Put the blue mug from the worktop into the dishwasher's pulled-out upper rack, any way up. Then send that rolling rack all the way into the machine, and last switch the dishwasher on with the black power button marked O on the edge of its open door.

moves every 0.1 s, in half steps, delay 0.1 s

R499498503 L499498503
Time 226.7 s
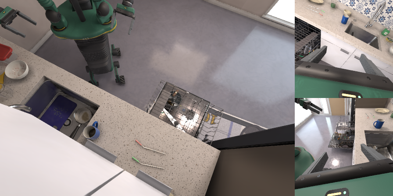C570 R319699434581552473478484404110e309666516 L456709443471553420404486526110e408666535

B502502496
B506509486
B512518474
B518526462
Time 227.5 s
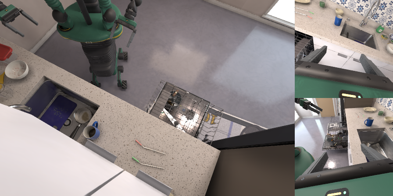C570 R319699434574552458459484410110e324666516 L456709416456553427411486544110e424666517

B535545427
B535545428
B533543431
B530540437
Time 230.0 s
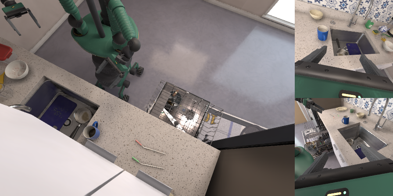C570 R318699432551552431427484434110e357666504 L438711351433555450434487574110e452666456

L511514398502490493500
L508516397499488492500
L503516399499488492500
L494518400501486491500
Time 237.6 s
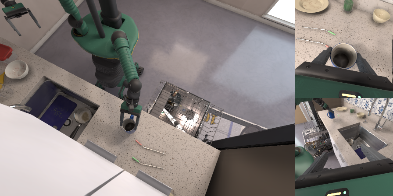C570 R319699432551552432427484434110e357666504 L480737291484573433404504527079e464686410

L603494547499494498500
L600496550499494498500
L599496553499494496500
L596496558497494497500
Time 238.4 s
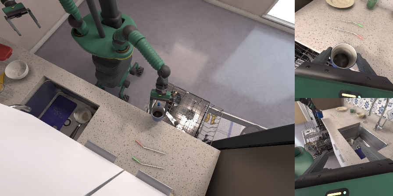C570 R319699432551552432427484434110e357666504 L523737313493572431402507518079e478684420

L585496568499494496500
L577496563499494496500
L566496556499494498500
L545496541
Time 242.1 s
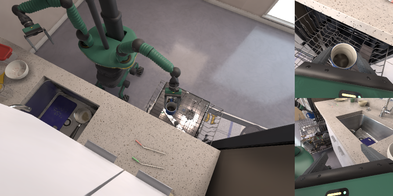C570 R319741432551552432427484434110e357706504 L546780330498571430401509512079e486724426

R497540503e501542502 L497536503e500544500
R499542503e501544502 L499536503e502544499
R499538503e502542499 L499534503e502544499
R500530504e502542499 L499526503e500542500
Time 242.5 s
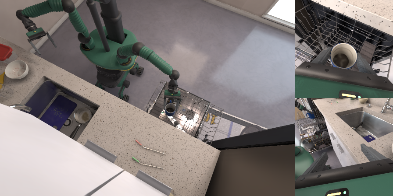C570 R319749432551552432427484434110e357713504 L546788330498571430401509512079e486731426

R500520504e500532500 L499516503e500534500
R499508503e501516502 Le502518499
hold
hold
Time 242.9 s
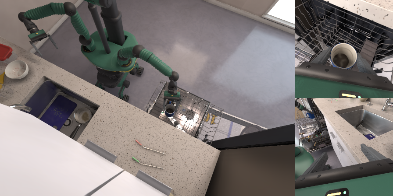C570 R319753432551552431427484434110e357720504 L546791330498571430401509512079e486738426

hold
L500502504
L498510505
L498524507
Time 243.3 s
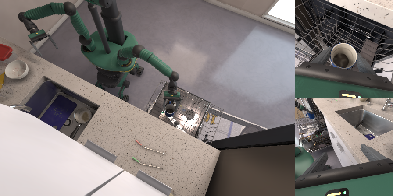C570 R319753432551552431427484434110e357719504 L546793330498571430401509512079e486738427

L498534507
L498542507502500499500
L498548505
L497550503
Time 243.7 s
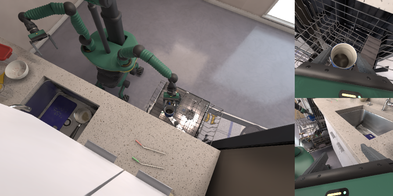C570 R319753432551552431427484434110e357719504 L546803331498572430401509512079e487738426

L500548504
L500542504
L499536503
L499528503
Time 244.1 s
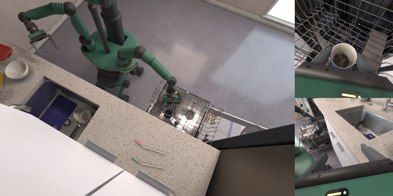C570 R319753432551552432427484434110e357719504 L546813331498572430401509512079e489740425

L499518503
L499510503
L499502503
L500498504
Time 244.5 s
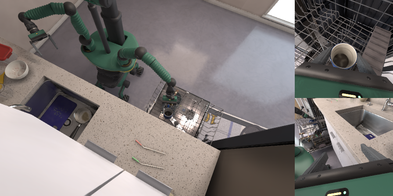C570 R319753432551552431427484434110e357719504 L546817331498572430401509512079e490741425

hold
R499498503
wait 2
L499498503500500500514
hold
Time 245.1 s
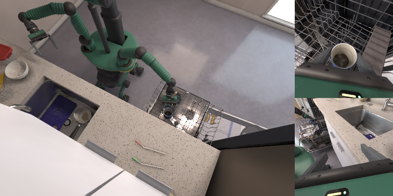C570 R319753432551552431427484434110e357719504 L546817331498571430401510512079e490741425

hold
hold
L499492503
L498484505
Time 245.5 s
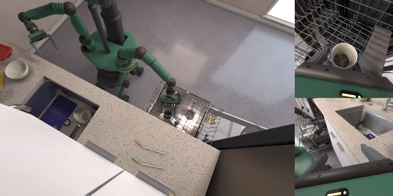C570 R319753432551552431427484434110e357719504 L546817331498571430401510512092e490741425

L498468511
L500454517500500500503
L508442527498500501493
L518434538496500501500
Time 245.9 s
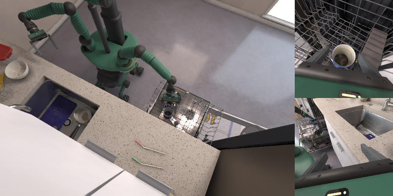C570 R319753432551552431427484434110e357719504 L547809335498571430401509512089e488738428

L533434549494500500484
L546442560492498501500
L555446567488498502487
L561450571486498503500
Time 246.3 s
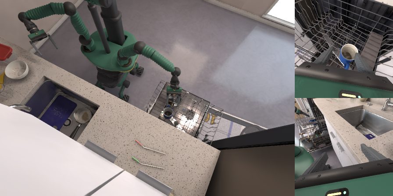C570 R319753432551552432427484434110e357719504 L556796346499567426401509510060e490736434

L564454574486498503486
L564456574486498503500
L565464576484498504485
L565476576480498503500
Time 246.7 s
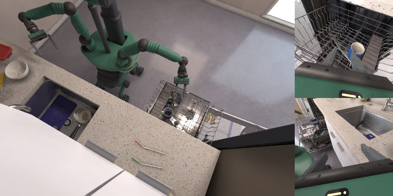C570 R319753432551552432427484434110e357719504 L570788362498559419401508508033e497739441

L566488578476498505483
L566498580474498505500
L562510575472496504489
L554522565472496504500
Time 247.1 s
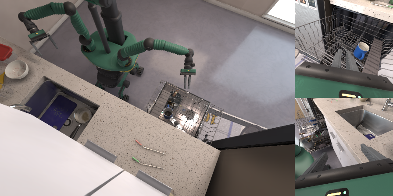C570 R319753432551552432427484434110e357719504 L583787377498546411400506505009e506745448

L542538550471496507495
L526558531471498507500
L512572515472498504500
L501574504476496505500
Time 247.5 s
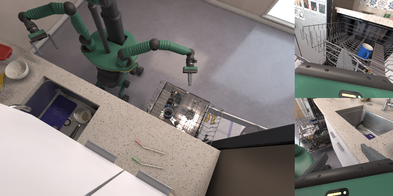C570 R319753432551552431427484434110e357719504 L591800386499524403400502502000e517759457

L497562499482498504500
L497542499488498502500
L497522499494500500500
hold
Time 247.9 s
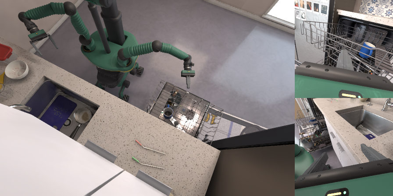C570 R319753432551552431427484434110e357719504 L591810386500515401400500500000e520765459

hold
hold
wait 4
L497498499
hold
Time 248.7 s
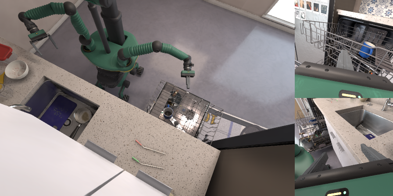C570 R319753432551552431427484434110e357719504 L591810386499514401400500501000e521766459

hold
hold
L496496495
L494496489
L489496481
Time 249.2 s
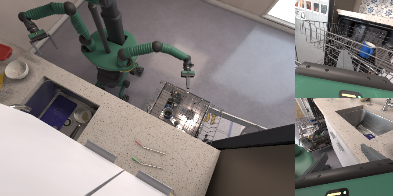C570 R319753432551552431427484434110e357719504 L590810385499514401400500501000e521766458

L484496474
L478496465
L476496458
L470494449
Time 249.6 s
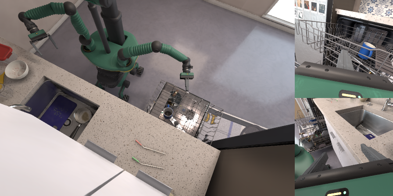C570 R319753432551552431427484434110e357719504 L587810378499514401400500501000e519762456

L466496442
L460496427500500500500
L453496415
L450496408
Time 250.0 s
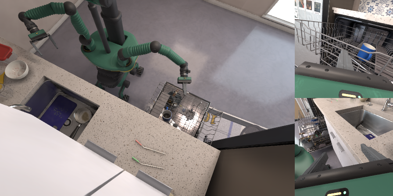C570 R319753432551552431427484434110e357719504 L581810368500514401400500500000e517759452

L449496404
L446496403
L447498404
L448498406
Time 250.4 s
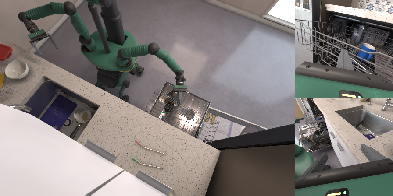C570 R319753432551552431427484434110e357719504 L571810348500514401400500500000e513755444

L448498406
L447496404
L447496404
L449496404
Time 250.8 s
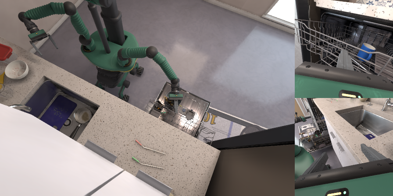C570 R319753432551552431427484434110e357719504 L560810328500514401400500500000e510755435

L450496406
L450498406
L450498406
L450498408
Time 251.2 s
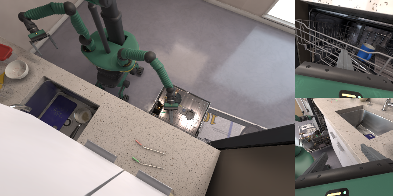C570 R319753432551552431427484434110e357719504 L549810308499514401400500501000e507758426

L452498411
L457498420
L463496430
L471496445
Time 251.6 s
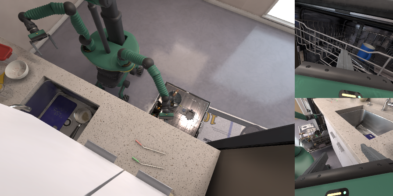C570 R319753432551552431427484434110e357719504 L538810287499514401400500501000e502765413

L478496457
L485496471
L489496481
L493496488
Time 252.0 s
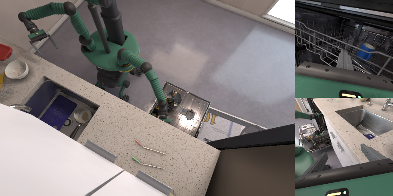C570 R319753432551552431427484434110e357719504 L534810279499514401400500501000e500768409

L495496491
L500496500500500500514
L499496503500500500505
hold
